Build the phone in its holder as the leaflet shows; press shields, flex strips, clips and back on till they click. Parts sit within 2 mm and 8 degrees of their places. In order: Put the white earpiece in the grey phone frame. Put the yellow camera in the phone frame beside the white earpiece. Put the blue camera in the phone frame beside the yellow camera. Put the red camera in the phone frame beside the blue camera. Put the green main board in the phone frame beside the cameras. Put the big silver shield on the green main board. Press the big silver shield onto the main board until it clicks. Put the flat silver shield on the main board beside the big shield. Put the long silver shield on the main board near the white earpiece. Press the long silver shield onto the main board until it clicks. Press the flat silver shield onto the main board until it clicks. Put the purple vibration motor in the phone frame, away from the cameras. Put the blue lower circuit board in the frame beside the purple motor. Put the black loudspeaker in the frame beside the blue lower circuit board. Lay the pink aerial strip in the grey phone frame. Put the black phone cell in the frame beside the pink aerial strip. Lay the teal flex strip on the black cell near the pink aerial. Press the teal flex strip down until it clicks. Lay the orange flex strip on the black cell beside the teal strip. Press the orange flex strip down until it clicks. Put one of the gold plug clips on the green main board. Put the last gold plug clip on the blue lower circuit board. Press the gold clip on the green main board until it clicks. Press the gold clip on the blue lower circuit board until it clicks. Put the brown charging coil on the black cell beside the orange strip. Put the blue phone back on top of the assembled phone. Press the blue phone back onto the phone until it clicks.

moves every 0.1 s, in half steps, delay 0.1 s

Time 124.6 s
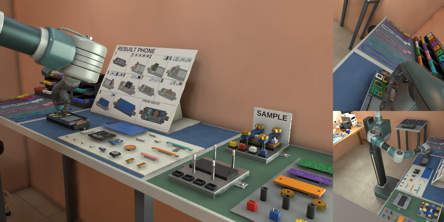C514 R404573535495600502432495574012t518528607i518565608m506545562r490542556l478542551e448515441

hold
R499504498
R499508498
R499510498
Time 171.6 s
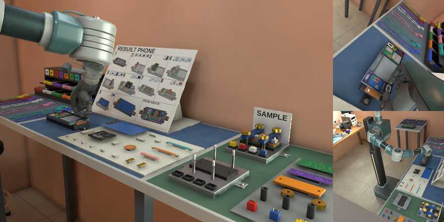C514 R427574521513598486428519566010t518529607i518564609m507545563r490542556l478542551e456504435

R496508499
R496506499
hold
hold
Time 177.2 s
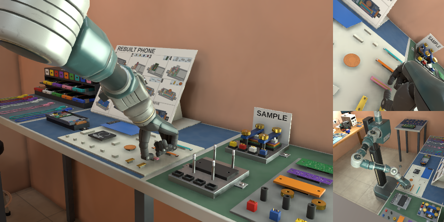C514 R492578441500600500567501574004t518533606i518561608m506544574r490540567l479539560e459493350

R496500499
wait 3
Rt500503500i500497500
Rt500505500i501495500
Ri501495500
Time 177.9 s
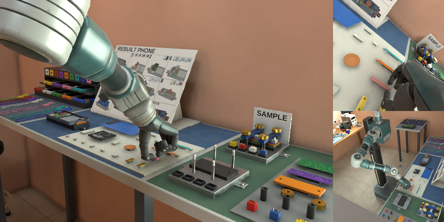C514 R492578441500600500567501574004t518534606i518560608m506544574r490540567l479539560e459493351

Ri501495500
Rt500497500i500499499
Rt500499499i500497498m500500499r500500498l500500499
Rt500502497i500497497m500500497r500500497l500500497
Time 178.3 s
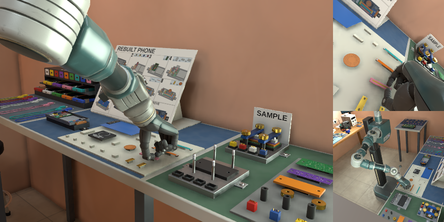C514 R492578441500600500567501574000t518536607i519556609m506544574r490540567l479539560e459493350

R498494499t500504498i500496498
R498488499m500500497r500500497l501500497
R498482501m500500497r500500497l501501497
R496478501m500500497r500500497
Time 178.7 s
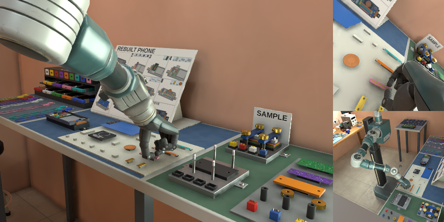C514 R492577441499600500567501574000t517535606i519555607m507544571r490540563l479539557e459493350

R496474501m500500497r500500497l500500498
R498476499m500500497r500501497l500501498
R498484499
Rm500500497
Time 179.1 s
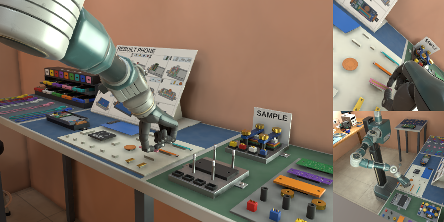C514 R492573441500600500567500574000t517535606i519555607m507544568r490540560l479540554e458491349

hold
Rm500501498r499501499l500501499
R494498505
R475488520499500498500
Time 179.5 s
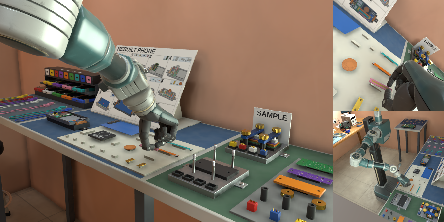C514 R492572441500600500567501574000t517535606i519555607m507544565r490541559l479541553e458491349

R452478542499502498500
R426478566499502498500
R408484583499502498500
R400488591499502496500e532528583
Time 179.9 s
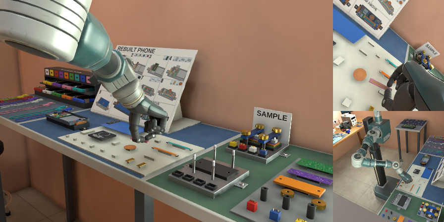C514 R483569449501600499568500574000t517535606i519555607m507545564r490542558l478542552e460493353

R398490591499502496500
R400492589499502498500
R398494589499504498500
R398496589e506538627
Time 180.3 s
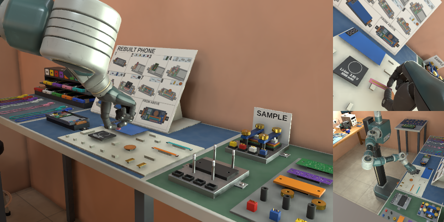C514 R463567469503600498569499572000t517535606i519555607m507545564r490542558l478542552e467500373

R398498589499502496500e495534634
R400500589497502495500e484532637
R400502589e469534637
R400502589499502498500e458530634
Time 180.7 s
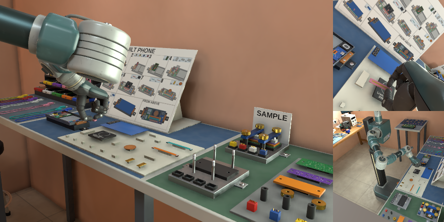C514 R442567488506600497570498571000t517535606i519555607m507545564r490542558l478542552e466508402

R401504587499504496500e447526628
R406508583e438522615
R418512572499502498500e438520594
R438516553e448518568
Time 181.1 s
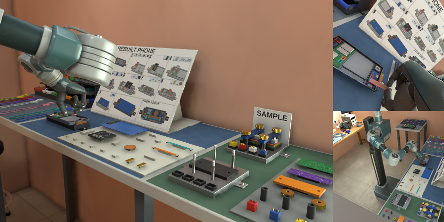C514 R422568507508600496572497569000t517535606i519555607m507545564r490542558l478542552e456514430

R458520535501500498500e462516543
R478514518
hold
R498500499
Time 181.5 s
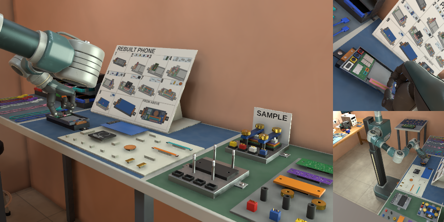C514 R413571516510599495572496569000t517535606i519555607m507545564r490542558l478542552e447517440

hold
hold
R498504499498502499500
R498508499
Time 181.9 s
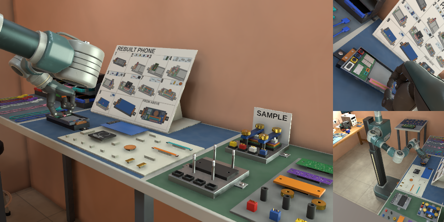C514 R413572516509599495572496569000t517535606i519555607m507545564r490542558l478542552e447517440

R498510499
R498510499
R498508499
R498506499
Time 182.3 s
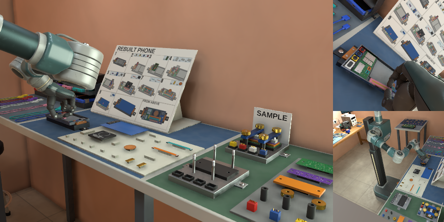C514 R413574515509599495573497569000t517535606i519555607m507545564r490542558l478542552e447518440

R498502501
hold
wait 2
Rt500502499i500498499
Rt500500499i500499500
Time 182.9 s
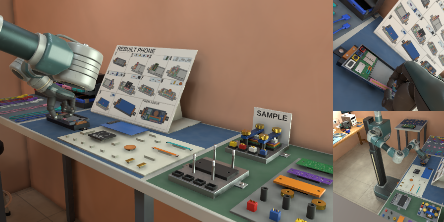C514 R413574516509599495573497569000t517535606i519555607m507545564r490542558l478542552e446519440

Rt500499500i500501500
Rt500498500i500502500
hold
Rt500499500i499504500m500499504r500499502l500498502
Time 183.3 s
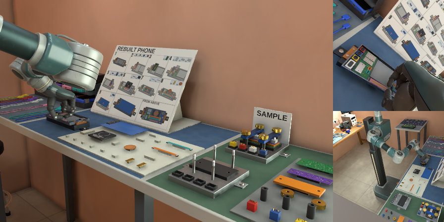C514 R413574516509599495573497569001t517534606i519556608m507545564r490542558l478542552e446519440

R498498499t500501500m500499507r500499504l500499503
R498494499m500499507l500499504
R498486499m500500502
R497476497m500500502r500500502
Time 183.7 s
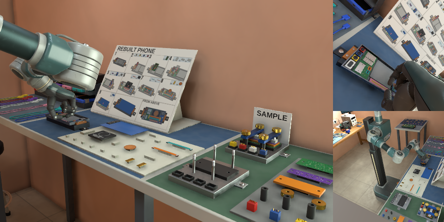C514 R413574516509599495573497569003t517534606i518560608m507543570r490541561l478540555e446519440

R497472495m500500502r500500502l500500502
R496474493r500500502
R498482493m499500502r500500502
Rr500500502l501500501
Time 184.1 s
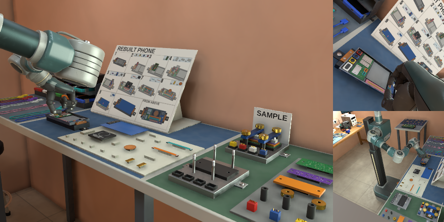C514 R413569515509599495573497569002t517534606i518560608m507543572r490541564l478540557e448517440

hold
Rl501500501
Rr500500501l500499501
R504496493t500494500i499506500
R515490484502498501500t500488502i499511500e520488481
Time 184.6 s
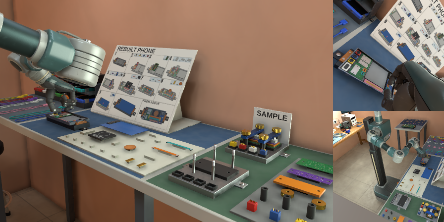C514 R413568514509599495573497569002t517534606i518560608m506543573r490541566l479540559e448516440

R531488472501498502500t499484501i498516500m500500501e534484464
R545490461501498504500t498484505i498517506l501500500
R552494457501498504500t497486509i498515510
R553498455501496502500i499509509
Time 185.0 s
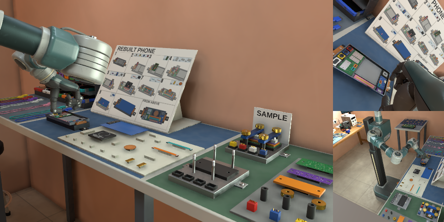C514 R419566509508600496572497569026t517519608i516576609m506543574r490540566l478539559e454514433

R553502455501496502500
R553502455501498502500t500497502e534484427
R553502455501498502500e531482426
R553504455501498502500t501499501e527484423
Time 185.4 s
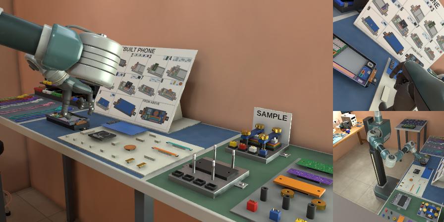C514 R431566499505600497570498571040t514509616i515585618m506543574r490540566l479539559e462512417

R553506455501498504500e523484421
R553508455501496504500
R551508457503496503500
R546510459501498502500
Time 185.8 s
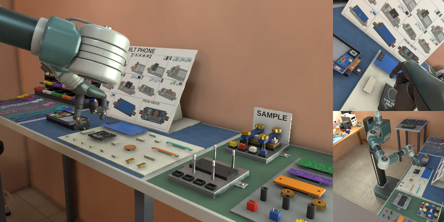C514 R443567490502600498569500573041t515508617i515585618m506543574r490540566l479539559e466509401

R537512467501498502500
R527516479501498502500
R516514488
hold
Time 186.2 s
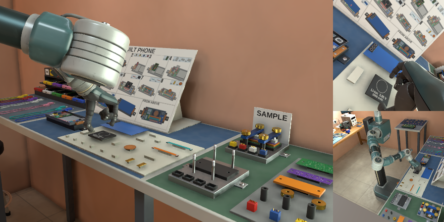C514 R451570482500600499567500574041t515508617i515585618m506543574r490540566l479539559e467507389

R498500499
hold
hold
R498516501
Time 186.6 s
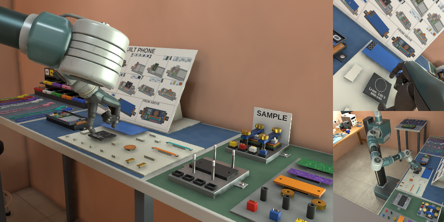C514 R452571482500600499567500574041t515508617i515585618m506543574r490540566l479539559e467508388

R496530505499500502500
R496530505
R498520501
R498514499e500500500
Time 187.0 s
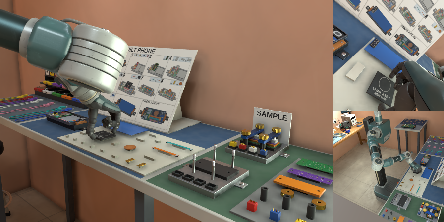C514 R452576483499600499567501574041t515508617i515585618m506543574r490540566l479539559e466510389

R496508499
hold
hold
Rt500505492i500495492
hold
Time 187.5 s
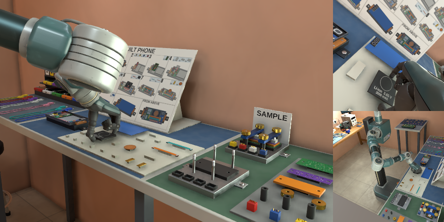C514 R452577483499600499568501574041t515508617i515585618m506543574r490540566l479539559e466510389

Rt500505493i500496493
Rt500501502i500499502
R498498499t500504504i501494503m500500498r500500498l500500498
Rt500508503i501490502m500500497r500500497
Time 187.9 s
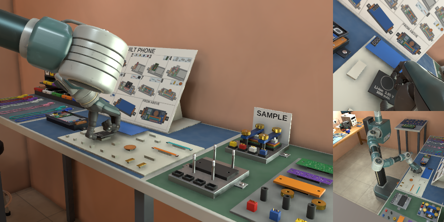C514 R452578483499600499567501574036t515512612i515583613m506543574r490540566l479539559e466510389

R498496499t501509500i502490499l501500497
R498492499t501510497i501490497m500500497r500500497
R498486499m501500497r500500497l501501498
R498480501t500510498m501500497l500500498
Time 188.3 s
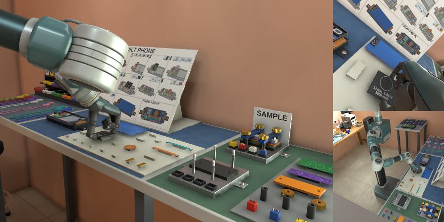C514 R452577482499600499567501574034t515513613i515580614m506543571r490540562l479539556e466510389

R498476501i501491498m500500497r500500497l500500498
R496474499
R496480499m500500497r500501497l500501498
hold
